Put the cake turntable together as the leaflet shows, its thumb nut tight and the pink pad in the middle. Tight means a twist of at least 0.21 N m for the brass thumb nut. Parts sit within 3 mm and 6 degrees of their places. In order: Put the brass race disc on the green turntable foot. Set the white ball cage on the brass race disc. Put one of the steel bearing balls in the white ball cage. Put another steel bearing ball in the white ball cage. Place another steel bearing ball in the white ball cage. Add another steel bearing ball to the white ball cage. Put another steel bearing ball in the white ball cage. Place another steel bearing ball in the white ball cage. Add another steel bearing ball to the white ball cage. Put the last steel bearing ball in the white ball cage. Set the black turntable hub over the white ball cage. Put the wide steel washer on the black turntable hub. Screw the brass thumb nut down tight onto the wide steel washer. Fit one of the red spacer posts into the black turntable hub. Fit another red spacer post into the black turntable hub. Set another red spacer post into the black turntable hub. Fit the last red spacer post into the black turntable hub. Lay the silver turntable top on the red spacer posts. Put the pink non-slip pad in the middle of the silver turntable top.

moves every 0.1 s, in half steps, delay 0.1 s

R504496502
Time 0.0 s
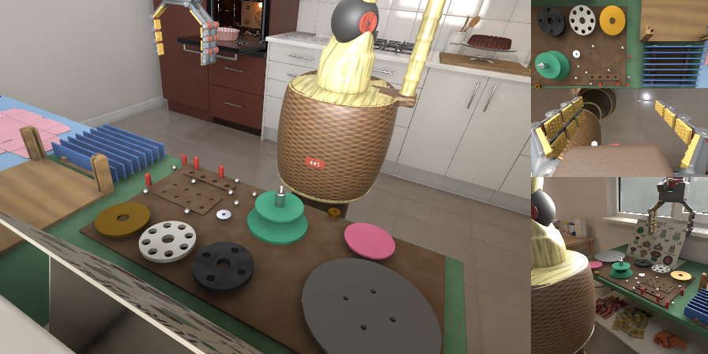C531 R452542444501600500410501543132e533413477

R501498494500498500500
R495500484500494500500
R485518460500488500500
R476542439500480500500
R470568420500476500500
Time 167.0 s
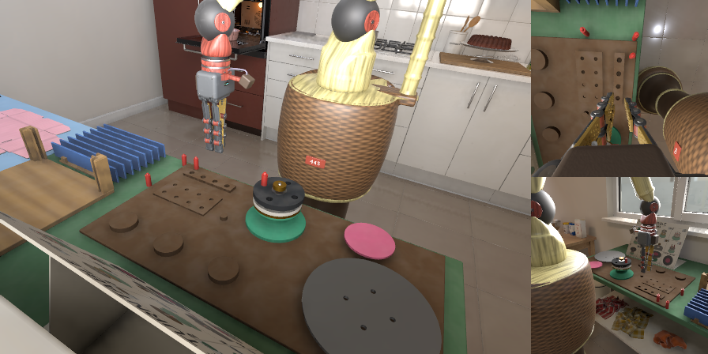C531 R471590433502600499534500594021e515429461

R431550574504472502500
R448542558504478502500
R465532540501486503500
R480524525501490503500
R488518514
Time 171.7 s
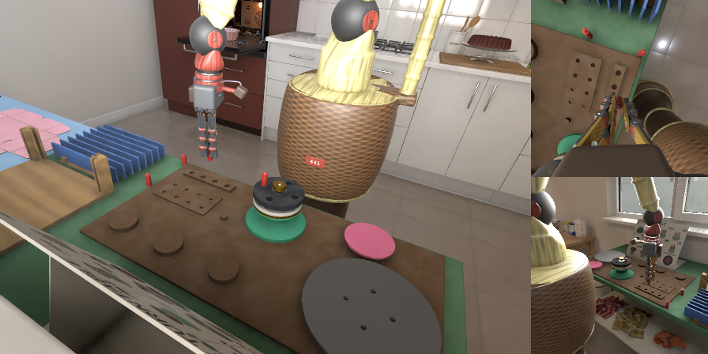C531 R474593432500600501515499599012e515431459

R594440414
R597446414
R598450412
R599456410
R599464410
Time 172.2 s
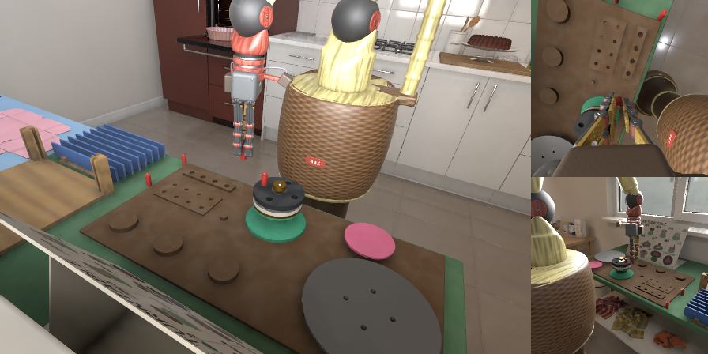C531 R497579410500600501515499599012e534423454

R600476408
R591490415
R577506430
R557520449
R539528466
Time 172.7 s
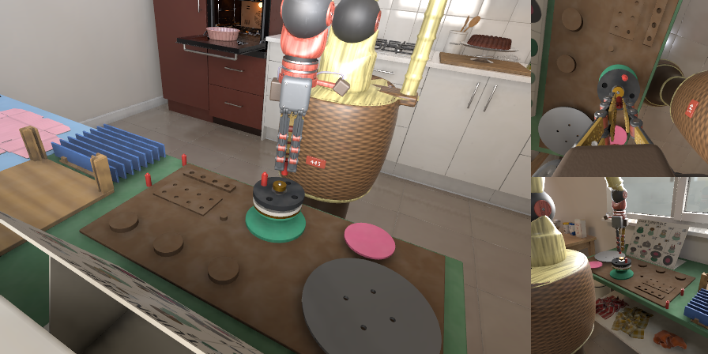C531 R518579390500600501515499599012e543423445

R523534478
R513536489
R507530495
R503518499
R501508503
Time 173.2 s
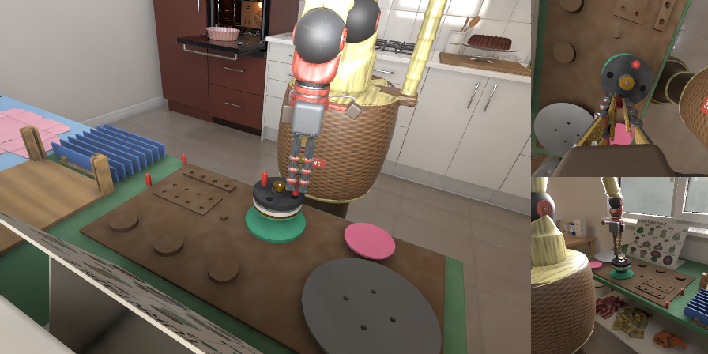C531 R522587386501600501515499599012e542428439

hold
hold
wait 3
R496498503
R495498504
hold
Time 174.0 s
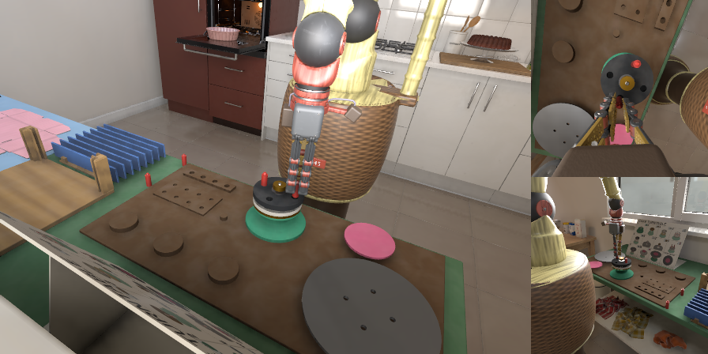C531 R522587387501600501515499599012e542429438

hold
hold
R501498503
R503502504
R502508505
R500512504
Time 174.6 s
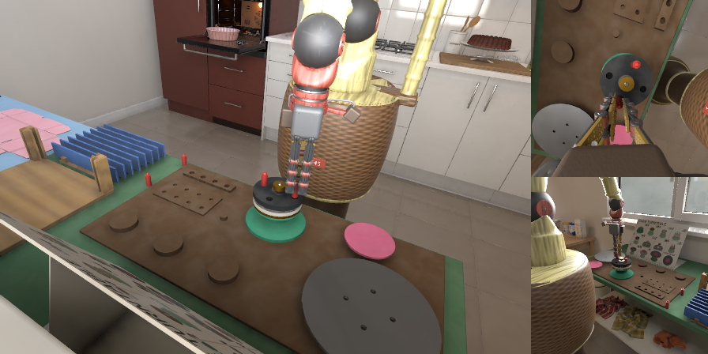C531 R522588387501600501515499599012e542429438

R499510502
R499506502
R499502502
hold
hold
